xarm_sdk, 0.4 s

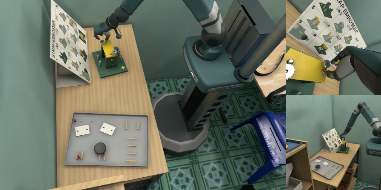R 544 -283 153, -5 -20 -98, 97 -26 0, 16, tips 15 26 124, 15 69 125, 7 44 74. Base. Camera 581 617 1083, -17 -46 -87, -97 21 8
arm.set_servo_cartesian([543.7, -283.1, 152.6, 180.0, 11.9, 74.9])
arm.set_gripper_position(140)
arm.move_thumb(15.3, 25.6, 124.0)
arm.move_index(15.1, 69.1, 125.3)
arm.move_middle(6.6, 43.6, 73.9)
base.move(0.0, 0.0, 0.0)

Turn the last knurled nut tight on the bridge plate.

arm.set_servo_cartesian([555.8, -248.1, 152.9, 180.1, 12.0, 78.4])
arm.set_gripper_position(135)
arm.move_thumb(16.0, 26.3, 124.2)
arm.move_index(14.8, 68.6, 125.2)
arm.move_middle(6.6, 43.7, 73.9)
base.move(-0.2, 0.0, -0.1)
